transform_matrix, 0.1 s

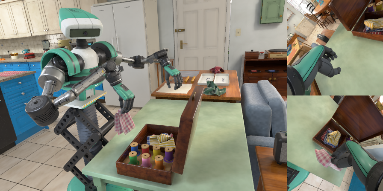R 370 -186 193, -27 -1 -96, 96 3 -27, 0, tips 15 38 125, 22 51 126, 4 49 125, -13 47 122, -28 49 109. L 520 186 201, 0 0 -100, -88 48 0, 36, tips 15 -21 124, 21 -73 125, 4 -73 125, -13 -73 122, -27 -74 109. Base. Camera 811 -987 564, -37 87 -32, 93 36 -9
right matrix: -0.031 0.961 -0.275 0.370 1.000 0.030 -0.008 -0.186 0.001 -0.275 -0.962 0.193; gripper: 0.000; thumb: 0.015 0.038 0.125; index: 0.022 0.051 0.126; middle: 0.004 0.049 0.125; ring: -0.013 0.047 0.122; little: -0.028 0.049 0.109
left matrix: -0.475 -0.880 -0.003 0.520 -0.880 0.475 0.001 0.186 0.001 0.003 -1.000 0.201; gripper: 0.036; thumb: 0.015 -0.021 0.124; index: 0.021 -0.073 0.125; middle: 0.004 -0.073 0.125; ring: -0.013 -0.073 0.122; little: -0.027 -0.074 0.109
base: 0.000 0.000 0.000

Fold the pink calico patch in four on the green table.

right matrix: -0.057 0.959 -0.276 0.366 0.998 0.057 -0.007 -0.206 0.009 -0.276 -0.961 0.194; thumb: 0.016 0.050 0.121; index: 0.020 0.043 0.123; middle: 0.004 0.047 0.124
left matrix: -0.462 -0.887 -0.001 0.522 -0.887 0.462 0.001 0.144 0.000 0.001 -1.000 0.194; gripper: 0.034; thumb: 0.015 -0.020 0.124; index: 0.021 -0.072 0.125; middle: 0.004 -0.072 0.125
